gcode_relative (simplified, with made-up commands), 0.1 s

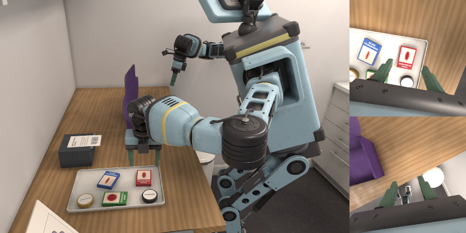R 425 -235 950, 22 0 -98, 2 -100 0, 51. L 428 390 882, 3 -13 -99, -98 -21 0, 72. Base. Camera 252 1070 1409, 11 -89 -45, -99 -14 4

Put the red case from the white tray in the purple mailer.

T2 G91 G1 X0.1 Y-0.3 Z-1.7
